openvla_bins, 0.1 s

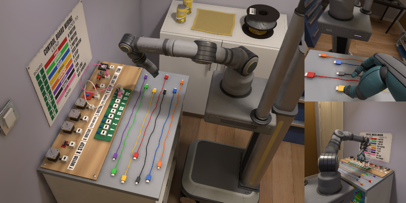R -1 -134 1424, 6 25 97, 75 63 -20, 12, tips 12 22 105, 13 57 106, 5 37 62. Base. Camera 1960, 0 -68 -74

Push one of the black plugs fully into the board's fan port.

134 135 132 135 131 115 38 128 128 128 128 128 128 128 128 128 128 128 128
